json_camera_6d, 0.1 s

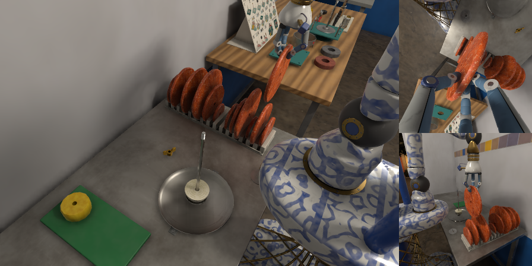R 259 -248 798, -7 70 71, -84 -43 33, 4, tips 0 -17 146, 4 4 145, -6 5 143. Base. Camera 767, 7 -70 -71
{"arm": {"position": [0.259, -0.248, 0.798], "rotation": [-0.537, 0.574, -0.618, -0.840, -0.428, 0.333], "gripper": 0.004, "thumb": [0.000, -0.017, 0.146], "index": [0.004, 0.004, 0.145], "middle": [-0.006, 0.005, 0.143]}, "base": [0.000, 0.000, 0.000]}

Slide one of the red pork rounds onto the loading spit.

{"arm": {"position": [0.269, -0.235, 0.804], "rotation": [-0.538, 0.573, -0.619, -0.840, -0.423, 0.339], "gripper": 0.016, "thumb": [0.000, 0.007, 0.132], "index": [-0.017, -0.015, 0.125], "middle": [0.016, -0.009, 0.125]}, "base": [0.000, 0.000, 0.000]}
